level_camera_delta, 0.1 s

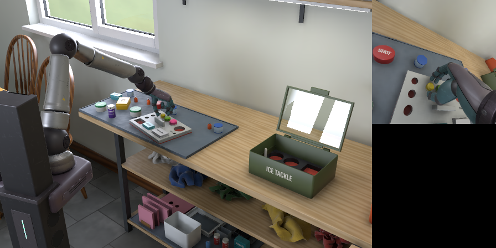R -127 828 1789, 0 100 0, 95 0 31, 29, tips 15 25 124, 24 69 126, 6 69 126, -10 40 61, -22 40 55. Base. Camera 879, -1 44 90, 100 2 0

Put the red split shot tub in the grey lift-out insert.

R497477512500500500525t500485500i500515500m500515500r500500504l500500502
